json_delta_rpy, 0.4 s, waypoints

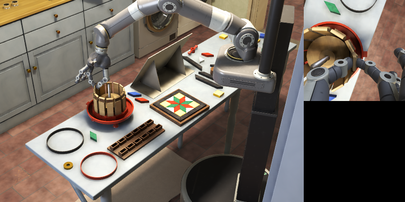R 746 162 960, 12 24 -96, 98 -17 8, 2, tips 0 -14 175, 30 94 176, 0 11 177, -30 94 176. Base. Camera -11 1821 2147, 22 -78 -58, -96 -27 1

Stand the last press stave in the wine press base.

{"arm": {"position": {"x": -0.8, "y": -0.1, "z": -15.3}, "grip": 0.00, "thumb": {"thumb_x": 0.0, "thumb_y": 12.6, "thumb_z": -5.5}, "middle": {"middle_x": 0.0, "middle_y": -21.3, "middle_z": -10.3}, "ring": {"ring_x": 0.0, "ring_y": 0.7, "ring_z": -0.1}}}
